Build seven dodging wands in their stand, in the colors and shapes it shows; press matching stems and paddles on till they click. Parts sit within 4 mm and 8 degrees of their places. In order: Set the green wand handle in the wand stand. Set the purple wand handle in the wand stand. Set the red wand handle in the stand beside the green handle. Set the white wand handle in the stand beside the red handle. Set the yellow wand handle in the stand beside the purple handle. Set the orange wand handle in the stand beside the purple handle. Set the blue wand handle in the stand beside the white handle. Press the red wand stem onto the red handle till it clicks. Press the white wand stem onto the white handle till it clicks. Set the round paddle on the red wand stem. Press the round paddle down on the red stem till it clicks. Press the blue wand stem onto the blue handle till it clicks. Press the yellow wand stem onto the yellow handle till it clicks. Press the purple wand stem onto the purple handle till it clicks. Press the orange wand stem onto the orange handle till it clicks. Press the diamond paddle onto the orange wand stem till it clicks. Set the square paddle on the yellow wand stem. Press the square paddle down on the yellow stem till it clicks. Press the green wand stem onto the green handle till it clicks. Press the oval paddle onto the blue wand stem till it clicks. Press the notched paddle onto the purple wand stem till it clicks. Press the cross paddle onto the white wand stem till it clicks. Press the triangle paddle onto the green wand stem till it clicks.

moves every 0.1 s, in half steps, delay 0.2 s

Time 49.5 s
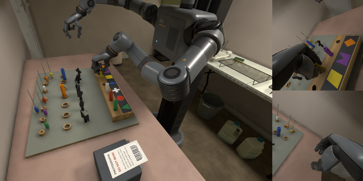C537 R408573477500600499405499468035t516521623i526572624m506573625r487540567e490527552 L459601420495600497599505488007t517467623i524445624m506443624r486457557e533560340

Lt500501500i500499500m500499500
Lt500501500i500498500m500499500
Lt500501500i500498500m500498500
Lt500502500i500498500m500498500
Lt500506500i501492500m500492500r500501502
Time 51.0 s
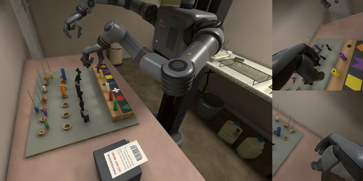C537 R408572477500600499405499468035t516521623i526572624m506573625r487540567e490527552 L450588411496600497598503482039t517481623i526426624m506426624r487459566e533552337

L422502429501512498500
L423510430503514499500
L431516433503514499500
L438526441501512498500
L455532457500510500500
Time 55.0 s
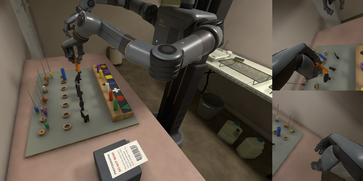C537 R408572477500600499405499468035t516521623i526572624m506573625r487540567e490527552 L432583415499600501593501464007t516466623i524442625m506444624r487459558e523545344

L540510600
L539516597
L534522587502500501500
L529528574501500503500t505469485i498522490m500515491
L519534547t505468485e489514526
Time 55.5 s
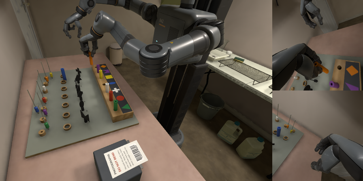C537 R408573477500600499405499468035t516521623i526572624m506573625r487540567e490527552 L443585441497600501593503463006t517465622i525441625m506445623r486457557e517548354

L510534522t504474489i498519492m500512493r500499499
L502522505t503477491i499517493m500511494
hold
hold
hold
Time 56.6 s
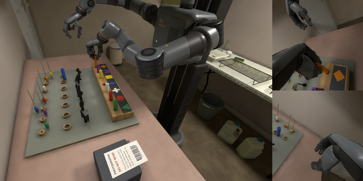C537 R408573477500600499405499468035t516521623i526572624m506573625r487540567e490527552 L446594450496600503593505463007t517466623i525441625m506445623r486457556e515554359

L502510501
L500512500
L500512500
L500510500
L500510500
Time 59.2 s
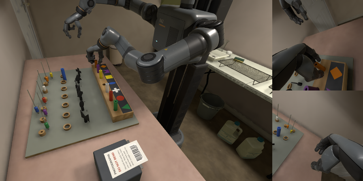C537 R408573477500600499405499468035t516521623i526572624m506573625r487540567e490527552 L446602449496600503593505463029t516476624i526430625m506431624r487459563e517558359

L465442474500484500500r500500501e487462501
L444450458498478499500
L428468449499474497500
L420484444499472497500
L420494444499474497500
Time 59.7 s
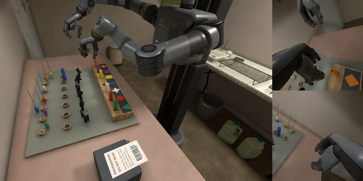C537 R408572477500600499405499468035t516521623i526572624m506573625r487540567e490527552 L437589443496600502597505475039t516481624i526426625m506426624r487460566e514551359

L420500444498474499500
L420508444498472499500
L425516446499472497500e482488538
L435526454499474497500
L451532466500478500500
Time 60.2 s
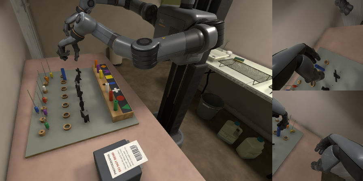C537 R408573477500600499405499468035t516521623i526572624m506573625r487540567e490527552 L415589428499600501600501500039t516481624i526426625m506426624r487460566e510548366

L475534483499486502500
L491530492499492502500
L499516497
hold
hold
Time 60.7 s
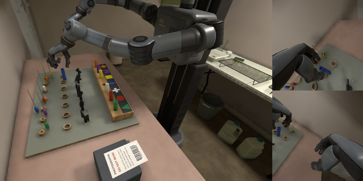C537 R408573477500600499405499468035t516521623i526572624m506573625r487540567e490527552 L406597421500600500599500515039t516481624i526426625m506426624r487460566e508549374

hold
L500512500t500493500i499506500m500505500
L501526498
L501530498i499506500m500505500
L501526498498500499500t500495500i499506500m500505501
L501520498t500496500i499506500m500504500
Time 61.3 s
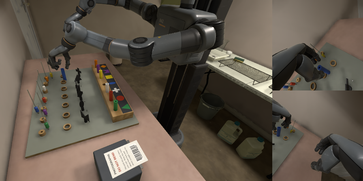C537 R408573477500600499405499468035t516521623i526572624m506573625r487540567e490527552 L406599421499600500599501515030t516476624i526430625m506429624r487460566e508550374

L500514500t500496500i499507500m500505500
L500508500t500495500i499507500m500506500
Lt500495500i499507500m500505500
Lt500495500i499507500m500506500
Lt501500500i500502499m500506500
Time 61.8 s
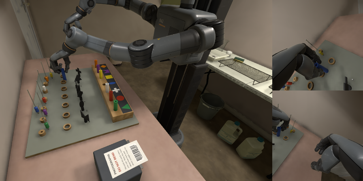C537 R408573477500600499405499468035t516521623i526572624m506573625r487540567e490527552 L406604421500600499599500515015t516470624i525440625m506437625r487460566e508552375

Lt501500499m500506499
Lt501495498i499506498m500501499
Lt502479494i499513497m500505497r500500499
Lt503468488i498518494m500510494r500500497
L500494500t504467486i498519492m500512493
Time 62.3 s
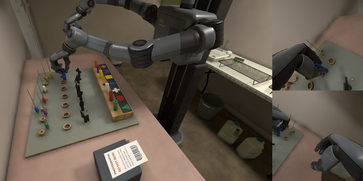C537 R408573477500600499405499468035t516521623i526572624m506573625r487540567e490527552 L406604421500600500599500515011t517470624i524442625m506444625r487460566e508552375

L500470500i498520491m500513493r500500497
L503438499m500514493r500500497e495468487
L512416497r500500497e498460475
L530410491r500500497e507466459
L562432483t506467485i498521491m500515492r500500497e522482433
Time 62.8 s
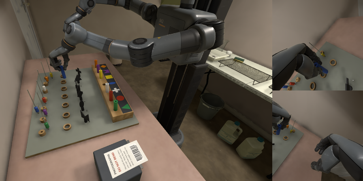C537 R408573477500600499405499468035t516521623i526572624m506573625r487540567e490527552 L406598421500600500599500515007t515466623i524444626m506443624r487460562e508549374

L590460473t506464483i498523490m500517491
L605482469500500500500t507461480i498525488m500518490r500499498
L607492468t507460480
L609500469500500500500r500499499
L610504471m500519489r500499499e564512427
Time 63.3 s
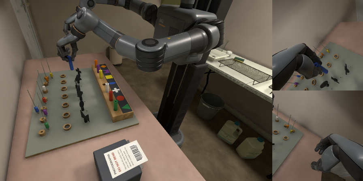C537 R408573477500600499405499468035t516521623i526572624m506573625r487540567e490527552 L424583416498600500599502515007t515466623i524444626m506443624r487460558e515546356

L609508471500502500500e564508436
L607516470e568512442
L597524472e566514452
L584532477500500500500e562514462
L554538486
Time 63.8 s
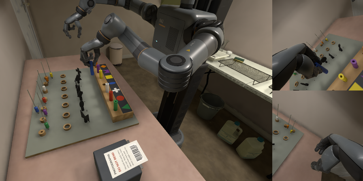C537 R408573477500600499405499468035t516521623i526572624m506573625r487540567e490527552 L453584408497600500599503514006t515466623i524444626m506443624r487458557e532550337

L527538494t507463482i498524489m500518490r500499500
L507526499t507467484i498522490m500516491r500499499
L500510500t506471488i498519492m500514493
hold
L502500501
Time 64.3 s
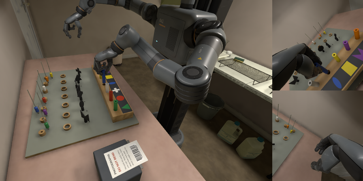C537 R408573477500600499405499468035t516521623i526572624m506573625r487540567e490527552 L466592404496600500599504514007t515466623i524444626m506443624r486457556e543554331

hold
hold
L500502500
L502506501502500501500
L502510501
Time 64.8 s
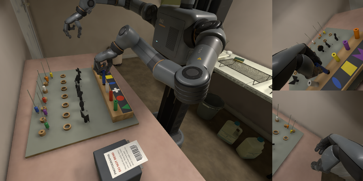C537 R408573477500600499405499468035t516521623i526572624m506573625r487540567e490527552 L466592404497600500599503514007t516466624i524443626m506443624r486457556e543554331

L503512499502500501500
L500512500
L500512500
L500510500
L502510501
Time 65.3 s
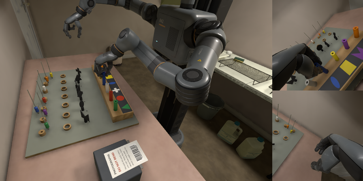C537 R408573477500600499405499468035t516521623i526572624m506573625r487540567e490527552 L466595404496600501599504514007t516466624i524443626m506443624r486457556e544555331

L502510501
L500512500
L500512500
L500512500
L500510500
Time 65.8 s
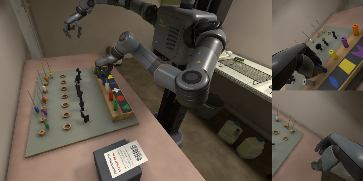C537 R408573477500600499405499468035t516521623i526572624m506573625r487540567e490527552 L466598405496600501599504514007t516466624i524443626m506443624r486457556e544557332

L501510498
L501512498
hold
L500504500
hold
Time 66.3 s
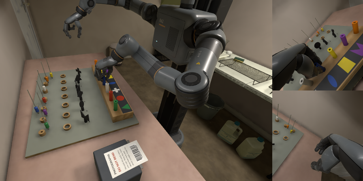C537 R408573477500600499405499468035t516521623i526572624m506573625r487540567e490527552 L466601404496600501599504514007t516466624i524443626m506443624r486457556e545559332

hold
Lt505472489m500513494r500500501
Lt502486496i499509497m500506497
Lt500500499i500499500m500499500r500500499
Lt500501500r500500499
L500500500t500501500i500499500m500498500
Lt500501500i500498500m500498500
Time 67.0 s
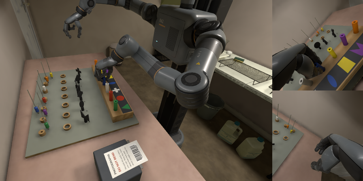C537 R408573477500600499405499468035t516521623i526572624m506573625r487540567e490527552 L466602404496600501599504514010t516468624i524442626m506442625r486457556e545559332

Lt500502500i500497500m500497500
Lt501508499i501488498m500491499r500502505
Lt501508500i501488499m500490500r500501505
Lt501504500i501493499m500494500r500501505
R501500494500502500500t500503500i500497500m500496500 L500492500i500499500r500501506
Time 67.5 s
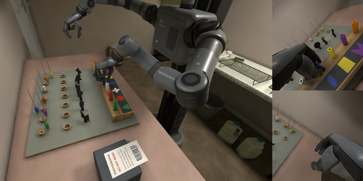C537 R408573477500600499405499468035t516521623i526572624m506573625r487540567e490527552 L466602404496600501599504514023t516474623i525434625m506435624r487459558e545559332

R498500469496506498500t500505500i500496500m500495500 L502468501t500503500i500498500m500497500
R496500439491508496500t500504500i500496500 L501448492500496500500t500503500r500501504e498474490
R495500415486510496500t501509498i500496499m500496498r500500499 L506442461500490500500r500500502e515462480
R495500400482512497500t500501500i500499500m500499500r500501500 L511446429500484500500m500499500e541462470
R497500390482512497500t501506499i500497500m500496499r500500499 L516458407500480500500e557462468
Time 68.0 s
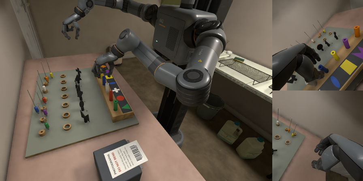C537 R407573468502600494404500472026t517526623i525568624m506568625r487540567e485532549 L466594403496600501599504516034t517479624i526428625m506428625r487460566e545556331

R497500390482512497500t501512497i499494499m500493498r500500497 L519468401501478498500
R497502392482512497500t500497501i500501501m500501501r500500501 L519474401501478498500
R494504397482514497500i500503501 L516476402499478497500
R496504398481514498500r500500502 L516478402499478497500
R497504396481514498500m500502500 L517480401501478498500e566458487
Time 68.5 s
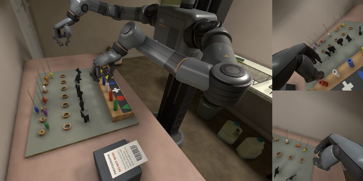C537 R406573438504597477401500483016t517532622i525565624m506564624r487540566e471544533 L471584378496600501594503535035t517479624i526428625m506428625r487460566e560546323

R498506394483512499500 L518482399501478498500e560452491
R498506394482512501500 L518480399498480499500
R497508396480514500500 L517482401498480499500
R496510398480514500500 L517482401501478498500
R496512398482512501500 L517484401501478498500
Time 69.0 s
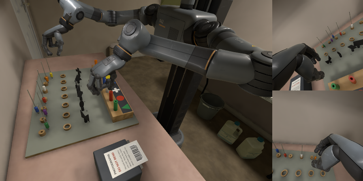C537 R405575409502592461400501496024t517526624i525567625m506567624r487540567e462550513 L475579350498600500585502553035t517479624i526427625m506428625r487460566e577535320

R497516396481512503500 L518484399499478497500
R496524398481514503500 L517486401499478497500
R496538409482512501500 L515486409500480500500
R499566443486510503500e515538454 L512488422500482500500
R499592478490506502500 L510492441500486500500
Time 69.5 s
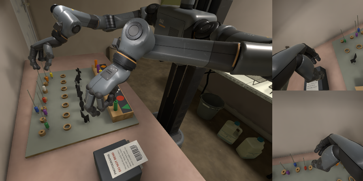C537 R404579380496584446400501508025t517526624i525567625m506568624r487540567e460554491 L480575323499600501572500569035t517479624i526427625m506428625r487460566e588527321

R498598495493504501500 L506496470498492499500
R498588499 L501498492
R500568500500500500500
R500548500
R501524498
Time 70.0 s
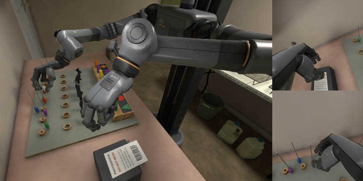C537 R404602374493581441401501512025t517526624i525567625m506568624r487540567e464563484 L481573313500600500566500575035t517479624i526427625m506428625r487460566e590525322

hold
hold
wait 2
R500502500
R501508494
R501518487
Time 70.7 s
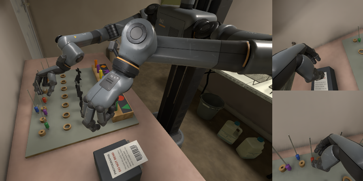C537 R404607374493581442401500512025t517526624i525567625m506568624r487540567e465565483 L481573313500600500566500575035t517479624i526427625m506428625r487460566e590525322

R499520487e501494483
R499518487e498488484
R498512490
R499508493
R502504496
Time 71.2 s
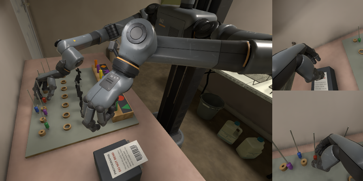C537 R403611371493581442401500512025t517526624i525567625m506568624r487540567e466564479 L481573313500600500566500575035t517479624i526427625m506428625r487460566e590525322

hold
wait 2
Rt500506500i499494500m500495500
hold
Rt500505500i499494500m500495500
Rt500505500i499494500m500495500
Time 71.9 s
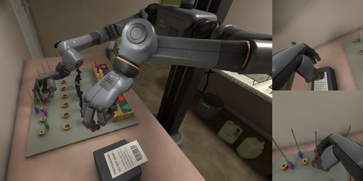C537 R403612370493581442401500512022t517528624i525566625m506567625r487540567e466564478 L481573313500600500566500575035t517479624i526427625m506428625r487460566e590525322

Rt500504500i499494500m500495500
Rt500504500i499493500m500495500
Ri499493499m500495500
Rt500508498i500495498m500497499
Rt503524491i499489495m500491495r500500497
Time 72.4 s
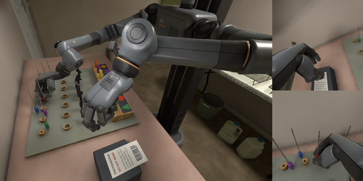C537 R403612370493581442401500512007t517534624i524557626m506559625r487540567e466564478 L481573313500600500566500575035t517479624i526427625m506428625r487460566e590525322

Rt505537481i499483492m500485491
Rt506537479i499482491m500482489r500500497
Ri499482491m500479487r500500497
R500496500t505534481r500500497
R502474501m500478488r500500497
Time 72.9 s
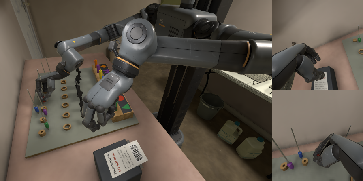C537 R404612370493581442401500512000t518540622i524552624m506559625r487540563e466564478 L481573313500600500566500575035t517479624i526427625m506428625r487460566e590525322

R511448500502498501500r500500497
R543436501506496501500
R573438503510494502500i499483492r500501497
R591446502514494504500
R597456503514494502500
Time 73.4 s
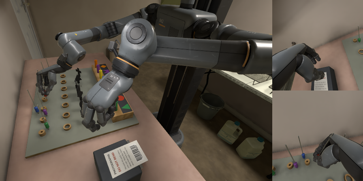C537 R410601370494583444401500510000t517540622i524551624m506558625r487541559e464561480 L481573313500600500566500575035t517479624i526427625m506428625r487460566e590525322

R600462502514494502500t504534481r500501499e496490500
R601464502514494502500e499492493
R604468501514494502500e494472484
R604470501514494502500e491456476
R603474503514494502500e495466472
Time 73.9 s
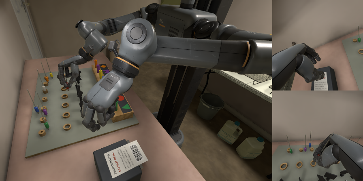C537 R436590371494589454400496504000t517540622i524551624m506559625r486542557e462557483 L481573313500600500566500575035t517479624i526427625m506428625r487460566e590525322

R603476503514494502500e498464464
R606480502515494504500e499452456
R606484502515494504500i499484492m500477486r500501500e503440447
R597492503514494502500e509434445
R582504501514494502500e511440448
